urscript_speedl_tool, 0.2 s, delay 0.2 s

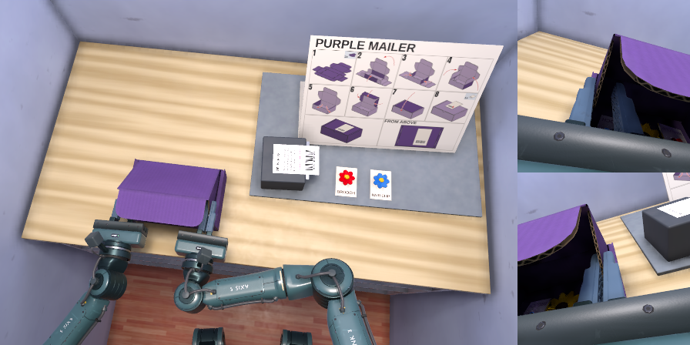R -118 924 217, 15 10 98, 99 4 -16, 2. L -311 922 246, 9 10 99, 100 -2 -9, 22. Base. Camera 1026, 0 95 31, 100 1 0

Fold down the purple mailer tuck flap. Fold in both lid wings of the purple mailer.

speedl(in_tool([0.000, 0.000, 0.000, 0.00, 0.00, 0.00]), a=5) # right
rq_move(255) # right
speedl(in_tool([0.043, -0.038, -0.142, -0.16, -0.21, 0.19]), a=5) # left
rq_move(126) # left
set_base([0.000, 0.000, 0.00])
